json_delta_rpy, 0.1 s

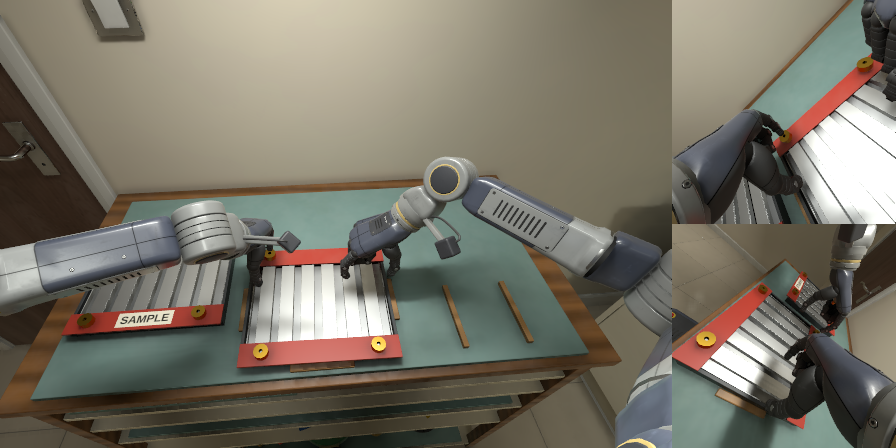R 472 -98 939, 0 0 -100, 0 100 0, 47, tips 15 4 124, 15 89 124, 6 43 74, -10 40 66, -21 39 60. L 513 103 938, -1 0 -100, -98 18 1, 47, tips 15 -4 123, 15 -89 124, 6 -43 74, -10 -40 66, -21 -39 60. Base. Camera 114 -7 1455, 69 -5 -72, -8 -100 0

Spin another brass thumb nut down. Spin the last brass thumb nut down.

{"right": {"position": {"x": 14.6, "y": 1.3, "z": -0.2}, "rotation": {"roll": 0.0, "pitch": 0.2, "yaw": 6.9}, "grip": 0.50}, "left": {"position": {"x": 14.4, "y": 0.3, "z": 0.0}, "rotation": {"roll": 0.2, "pitch": -0.2, "yaw": 5.0}}}
